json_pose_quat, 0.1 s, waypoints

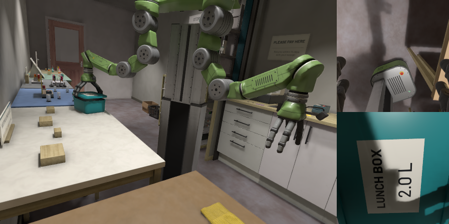R 135 -606 106, 1 1 -100, 98 -18 1, 126, tips 18 -89 137, 18 88 138, -18 88 137, -18 -89 137. L 215 550 136, 0 0 -100, 92 -40 0, 126, tips 18 74 147, 18 -74 147, -18 -74 147, -18 74 147. Base. Camera 947 479 357, -85 -47 -24, -50 86 10
{"right": {"position": [0.135, -0.606, 0.106], "rotation": [0.000, -0.767, -0.642, -0.005], "gripper": 0.126, "thumb": [0.018, -0.089, 0.137], "index": [0.018, 0.088, 0.138], "middle": [-0.018, 0.088, 0.137], "ring": [-0.018, -0.089, 0.137]}, "left": {"position": [0.215, 0.550, 0.136], "rotation": [0.001, 0.837, 0.547, -0.002], "gripper": 0.126, "thumb": [0.018, 0.074, 0.147], "index": [0.018, -0.074, 0.147], "middle": [-0.018, -0.074, 0.147], "ring": [-0.018, 0.074, 0.147]}, "base": [0.000, 0.000, 0.000]}

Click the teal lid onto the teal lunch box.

{"right": {"position": [0.130, -0.611, 0.106], "rotation": [-0.001, -0.769, -0.639, 0.000], "thumb": [0.018, -0.064, 0.146], "index": [0.018, 0.050, 0.150], "middle": [-0.018, 0.056, 0.148], "ring": [-0.018, -0.052, 0.149]}, "left": {"position": [0.216, 0.552, 0.135]}}
